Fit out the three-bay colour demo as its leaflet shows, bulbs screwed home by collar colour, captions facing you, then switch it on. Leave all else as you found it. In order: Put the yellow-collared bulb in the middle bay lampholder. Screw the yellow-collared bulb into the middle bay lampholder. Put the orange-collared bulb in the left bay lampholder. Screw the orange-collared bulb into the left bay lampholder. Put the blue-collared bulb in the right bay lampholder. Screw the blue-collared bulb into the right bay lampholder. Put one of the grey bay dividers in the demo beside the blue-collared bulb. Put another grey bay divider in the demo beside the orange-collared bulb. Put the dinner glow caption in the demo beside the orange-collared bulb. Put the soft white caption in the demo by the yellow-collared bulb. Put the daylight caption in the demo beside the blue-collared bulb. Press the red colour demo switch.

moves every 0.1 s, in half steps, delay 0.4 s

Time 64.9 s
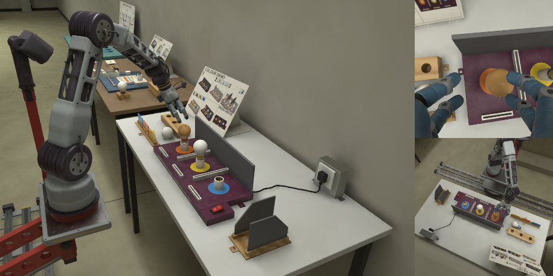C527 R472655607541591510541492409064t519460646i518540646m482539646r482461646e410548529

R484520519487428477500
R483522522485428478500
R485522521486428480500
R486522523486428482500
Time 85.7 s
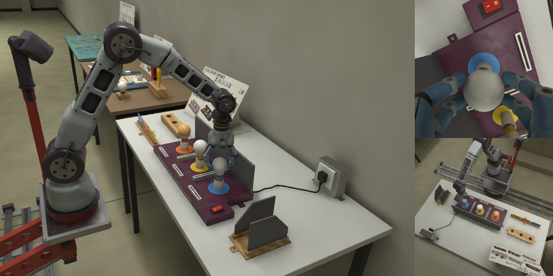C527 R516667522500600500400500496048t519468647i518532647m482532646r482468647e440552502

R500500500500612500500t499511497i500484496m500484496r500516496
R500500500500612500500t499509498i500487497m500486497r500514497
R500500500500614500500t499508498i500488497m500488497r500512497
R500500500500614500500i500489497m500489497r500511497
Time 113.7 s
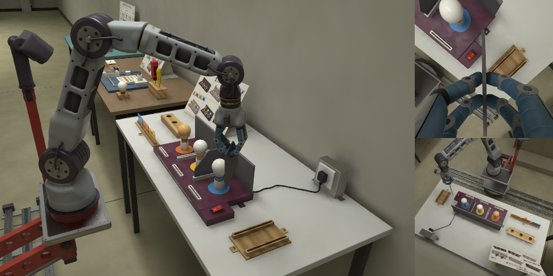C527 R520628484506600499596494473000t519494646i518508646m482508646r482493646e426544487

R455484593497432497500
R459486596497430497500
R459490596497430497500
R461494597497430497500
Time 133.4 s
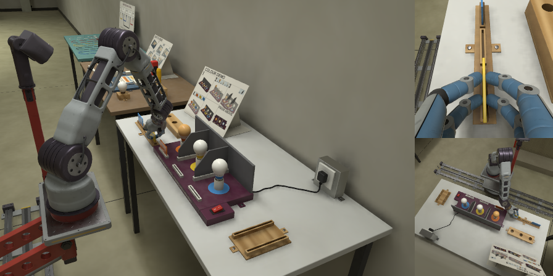C527 R436690628472576558590500544002t519492646i518510647m482509647r482491646e426563547

Rt500521489i500470482m500470482r500529482
R500496500i500471482m500471482
R500482500t500519489
R500464500
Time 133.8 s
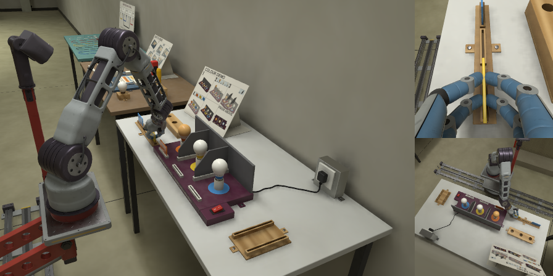C527 R436690628472576558590500544000t519493645i518508646m482508646r482493646e426563547

R502444495
R507430484501498497500
R518426458503496497500
R530430436505496496500
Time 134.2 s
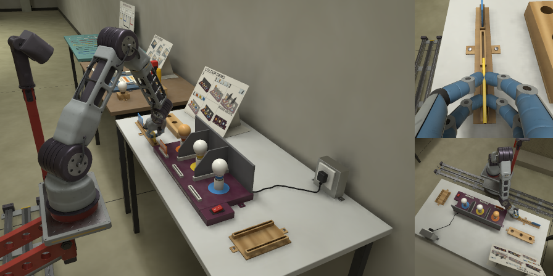C527 R436687628472576558590500544000t519494645i518508646m482507646r482493646e425563546

R537438421507496495500
R539448413506496493500
R541458408504496494500
R544468405503496497500
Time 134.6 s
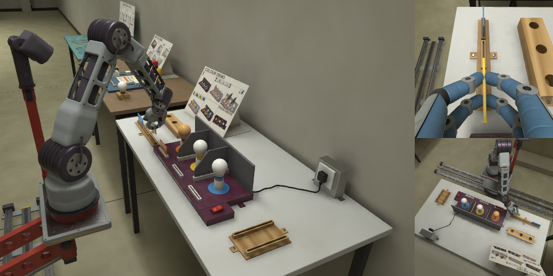C527 R439673622472576559589498545000t519494645i518508646m482507646r482493646e421555537

R545480402503498497500
R544486400
R544492400499500498500
R547498402499500498500
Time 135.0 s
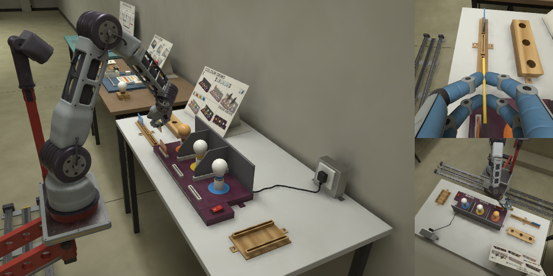C527 R448662603474574561588492547000t519494645i518508646m482507646r482493646e419547520

R547506402500502500500
R546514400499502503500
R547526402499502507500
R546536406499504509500
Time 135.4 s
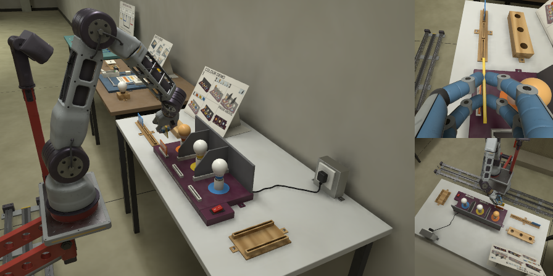C527 R458659582475574563588490547000t519494645i518508646m482507646r482493646e418544509

R544550411498504512500
R537558421499504513500
R527564448500502511500
R512556476
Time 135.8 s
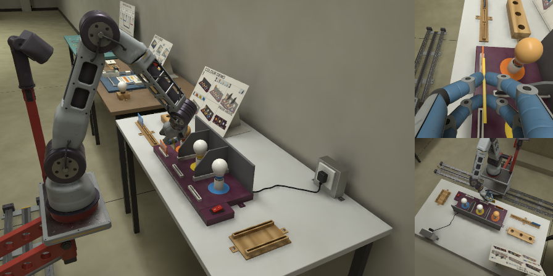C527 R467663561474573563589492546000t519494645i518508646m482507646r482493646e424544502

R504536494
hold
hold
hold
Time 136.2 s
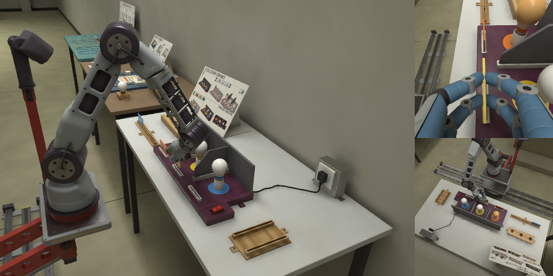C527 R474675547469570564590499544000t519494645i518508646m482507646r482493646e439551497

R500508504
R500516506499500498500
R500518504
R500514500
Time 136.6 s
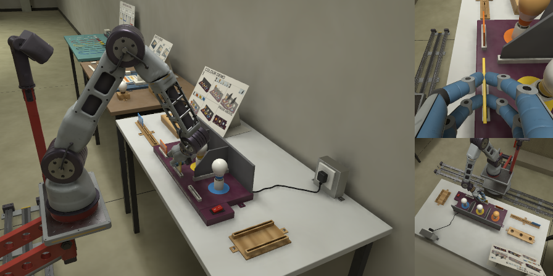C527 R474678547469571564590499544000t519494645i518508646m482507646r482493646e443553498

R502508495
R504506490
R503508492497500499500
R500510500495500498500
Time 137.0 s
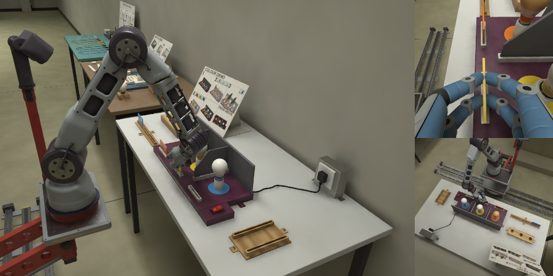C527 R474681547470571564590499544000t519494645i518508646m482507646r482493646e445554499

R497512503490500496500
R496510506487500494500
R497508503
R499508503
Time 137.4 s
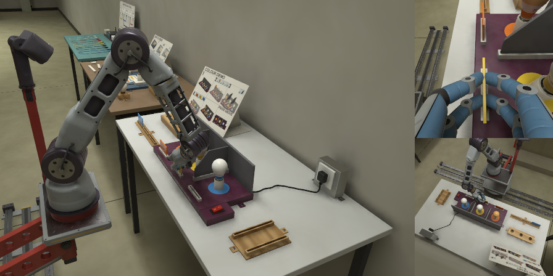C527 R474682547470572563590498544000t519494645i518508646m482507646r482494645e446555498

R498508501497500499500
R498506501
hold
hold
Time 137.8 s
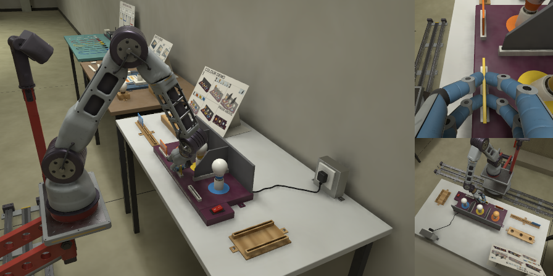C527 R474684547472576559590498544000t519494645i518508646m482507646r482494645e445555500

Rt500510495i500484492m500484492r500515492
R498504501t500500501i500499500m500499500r500501500
Rt500499500i500501500m500501500r500499500
R498502501
Rt500500499m500500499
R498498501t500499500i500500499r500499500
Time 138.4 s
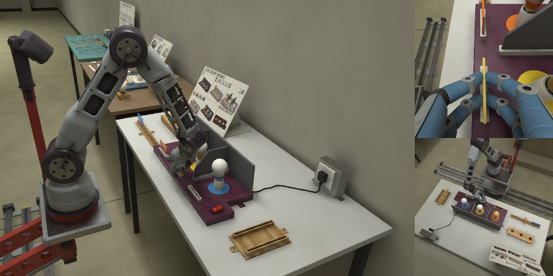C527 R474684547473577558590498544000t519494645i518508646m482508646r482493646e444554501

R500496500t500495500i500504500m500504500r500495500
Rt500491500i500508500m500508500r500491500
hold
R500496500t499496501r500495501
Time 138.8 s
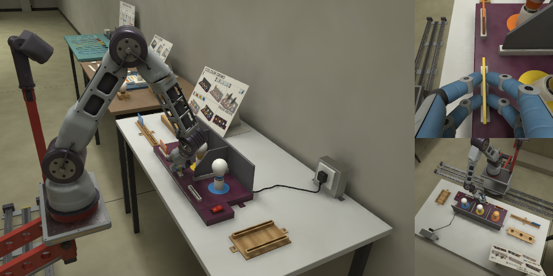C527 R474684547473577558590498544002t519492646i518510646m482510646r482492646e444554501

R501484497i500501501
R502470495m500500501
R504448494
R500432500
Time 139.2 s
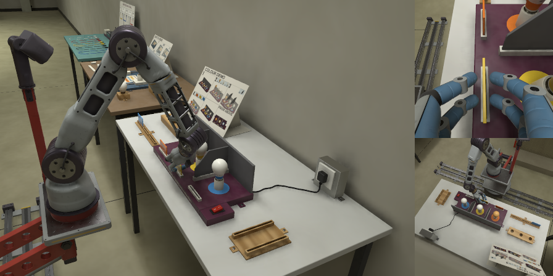C527 R474684547473577558590499544018t519483646i518517646m482517646r482484646e444554501

R486438529498496501500
R471458563496494501500
R461476587496492500500
R458488594497492499500
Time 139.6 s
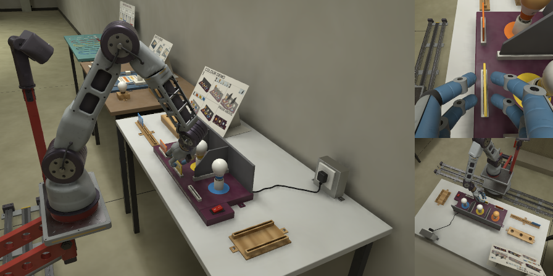C527 R475675546473577558590498544019t518483647i518517647m482518647r482482647e439551499

R455494598497492499500
R455494598497494499500
R455494598499494498500
R455498598501496497500
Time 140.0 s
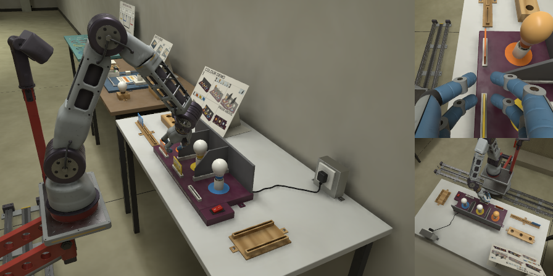C527 R468667560471579554588499548018t518483647i518517647m482517647r482482647e429547503

R455500598501496497500
R455500598
R457502597500498500500
R455504598
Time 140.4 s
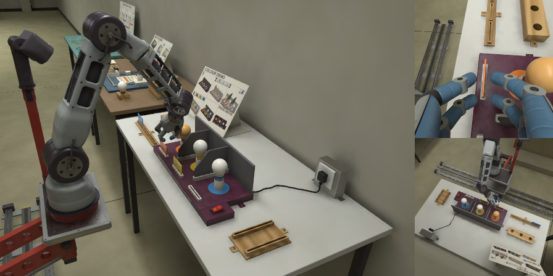C527 R458666581469580551585499553018t518483647i518517647m482517647r482482647e425547512

R455508598
R455508598502502499500
R457512597503504501500
R457514597503504501500
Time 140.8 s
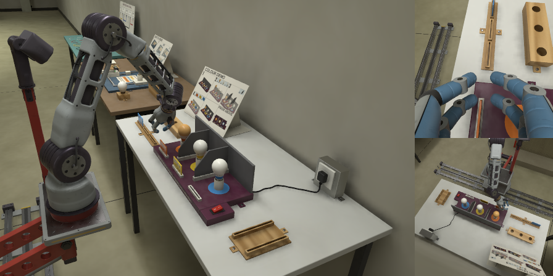C527 R449666602469581550584499554018t518483647i518517647m482517647r482482647e422548521

R457516597503506501500
R454516596503506501500
R456518595503506503500
R456518595503508503500
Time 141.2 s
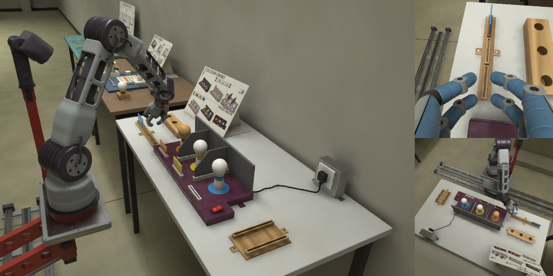C527 R439669624469580551585499553018t518483647i518517647m482517647r482482647e420552533

R456520595505508502500
R457518592505508502500
R467516578505508502500
R475510557505506502500
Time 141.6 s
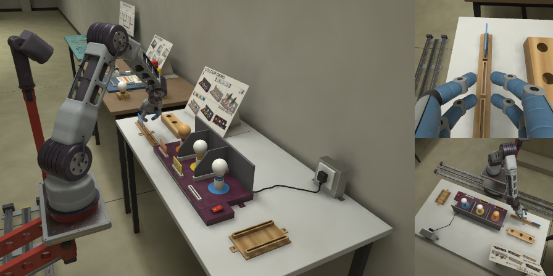C527 R429672644470579553587500550018t518483647i518517647m482517647r482482647e417559546

R487506531503504501500
hold
hold
hold
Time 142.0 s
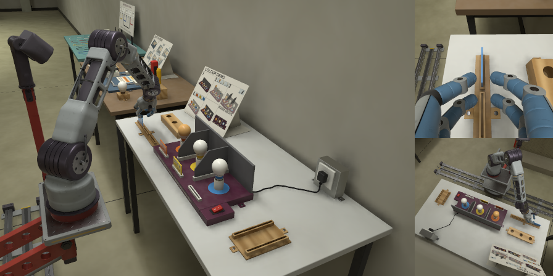C527 R421676662472578557589500545018t518483647i518517647m482517647r482482647e414567557

R494510507501500502500
R488524513
R483536522
R480538525
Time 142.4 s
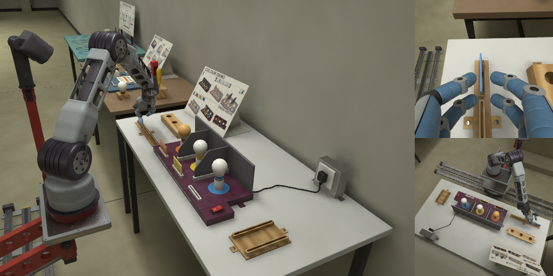C527 R420677665472577557590500544018t518483647i518517647m482517647r482482647e413568559

R483538526
R488534524503500501500
R491528521
R491520516
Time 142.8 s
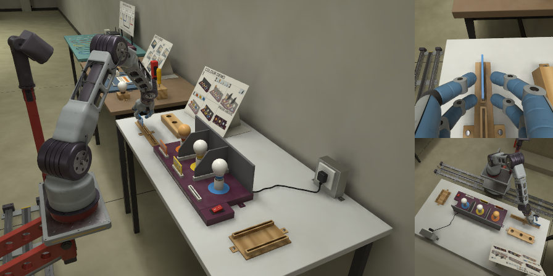C527 R417682669472577558590500544018t518483647i518517647m482517647r482482647e413572563

R495512509
R499504503
hold
hold
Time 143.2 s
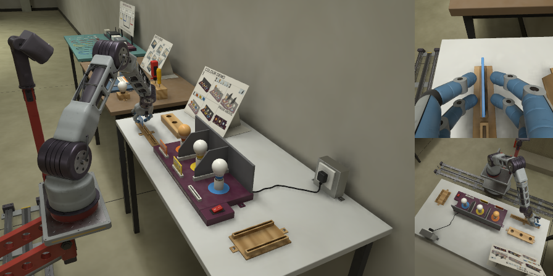C527 R414689673471576558590500544018t518483647i518517647m482517647r482482647e412578568

Rt500504500i500496500m500496500r500504500
Rt500505500i500494500m500494500r500505500
Rt500505500i500494500m500494500r500505500
Rt500505500i500494500m500494500r500505500
Rt500505500i500494500m500494500r500505500
Rt500505500i500494500m500494500r500506500
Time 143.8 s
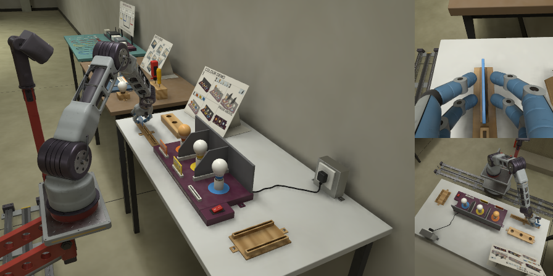C527 R414690674471576558590500544017t518484647i518516647m482517647r482483647e412579569

Rt500501500i500498500m500495500r500506500
Rt500502499i500496498m500497498r500502499
Rt500510495i500484492m500485492r500514493
Rt500519490i500474485m500474485r500525485
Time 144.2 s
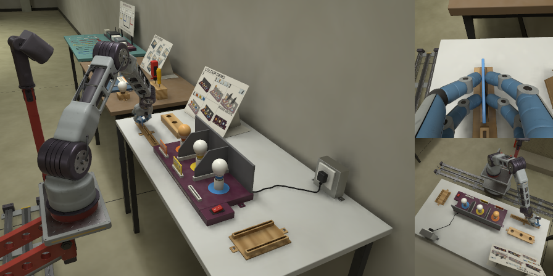C527 R414690674471576558590500544003t518490647i518509647m482509647r482489647e412579569

Rt500523486i500468479m500468479r500531480
Rt500523487i500469480m500469480
R500490500
R500474500t500522488r500530482
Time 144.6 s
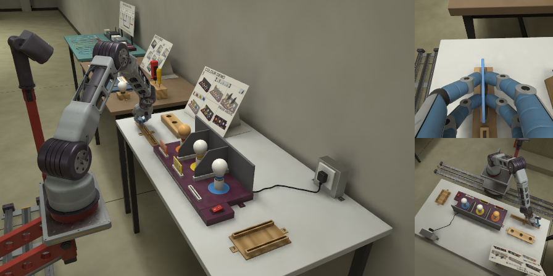C527 R414690674471576558590500544000t518491647i518507647m482507647r482491647e412579569

R502456495
R506440487497500499500
R517438467497496499500
R531452438495492498500
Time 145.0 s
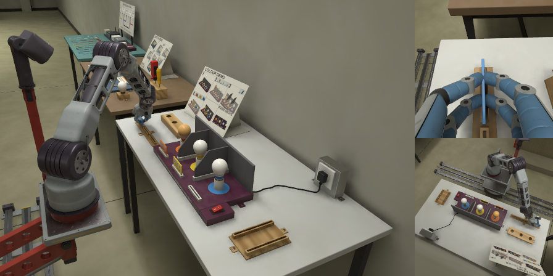C527 R414689674471576558590500544000t518493646i518506646m482506646r482493646e412579569

R541468415495490498500
R545474407495490498500
R546478406495490498500
R546478406495492498500
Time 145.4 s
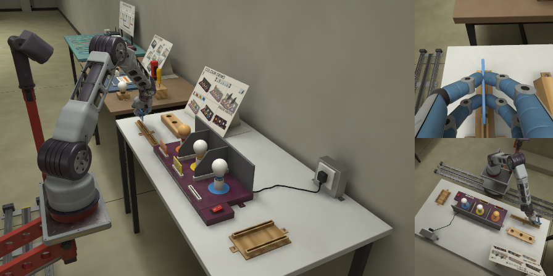C527 R415678671471577557590500545000t518493646i518506646m482506646r482493646e411572563

R546476404497492497500
R546476404497492497500
R546478404497494499500
R546478406497494499500
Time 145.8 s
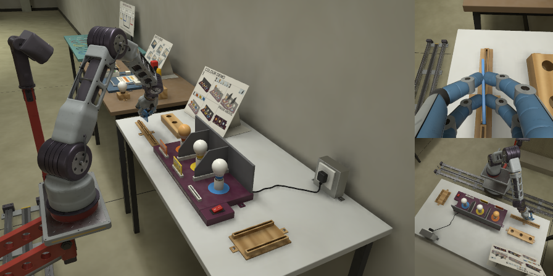C527 R425672652469579553586500551000t518493646i518506646m482506646r482493646e415562551

R546478406497494499500
R546478404
R546476404500498500500
R546476404501498497500
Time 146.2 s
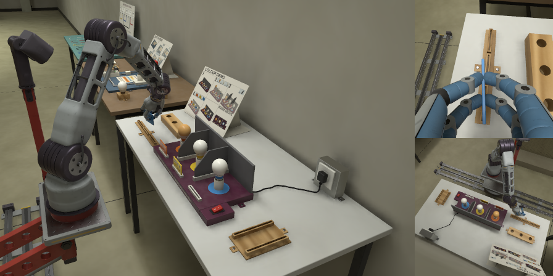C527 R434666631468580550584500555000t518493646i518506646m482506646r482493646e418554538

R546478406
R545478407501500497500
R546480404
R546482404502502499500
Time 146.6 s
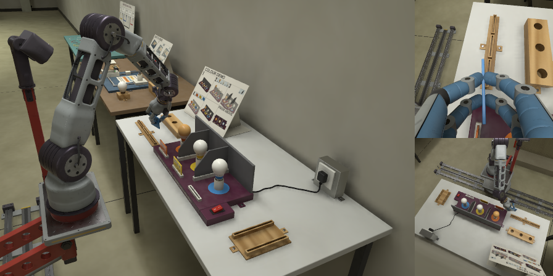C527 R444661610467580549582499557000t518493646i518506646m482506646r482493646e419549525

R548486403502504499500
R547488402501504497500
R548490403501504497500
R546496404502506499500
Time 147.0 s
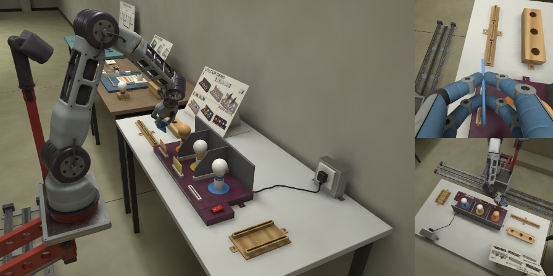C527 R454656590468580550582497557000t518493646i518506646m482506646r482493646e418545513

R548500403503506501500
R548504403501506502500
R548512403501506504500
R548518403501506504500
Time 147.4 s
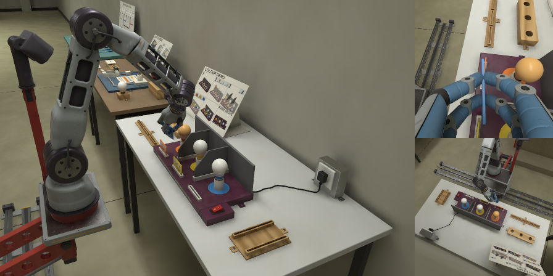C527 R464654569470579553584495554000t518493646i518506646m482506646r482493646e418543503

R546528406502506506500
R545534409503506507500
R545542409504506509500
R544544409506506509500
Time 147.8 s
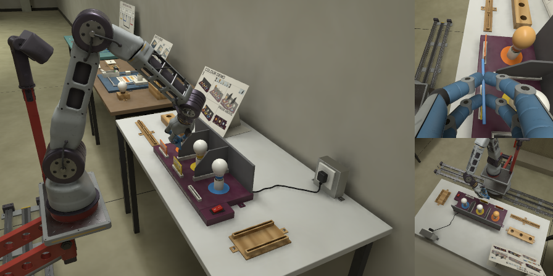C527 R474654548472578556586495550000t518493646i518506646m482506646r482493646e422543496

R542546412505504507500
R541548413507502506500
R533552431506502504500
R519556462
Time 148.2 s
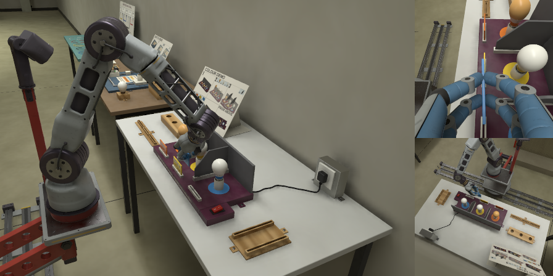C527 R484661528470574560589498546000t518493646i518506646m482506646r482493646e435548489

R506544489
hold
R500502500
R500500500
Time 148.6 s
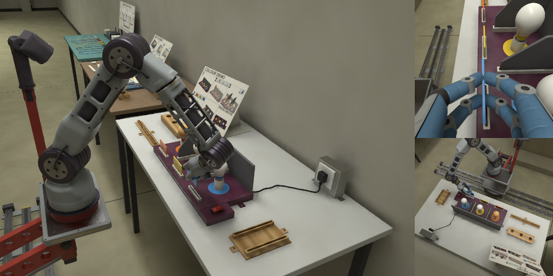C527 R492671511469570565590500544000t518493646i518506646m482506646r482493646e449557479

hold
R501504502
R501512504
R501516504
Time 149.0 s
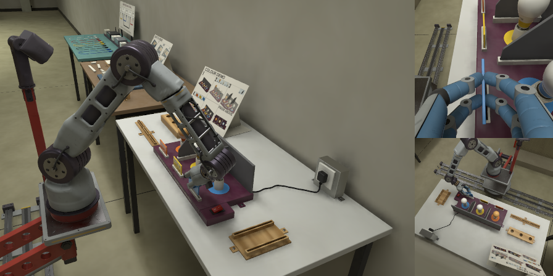C527 R493677509469570564590500544000t518493646i518506646m482506646r482493646e453560478

R501516502
R503512497
R505506491
R503506490497500499500
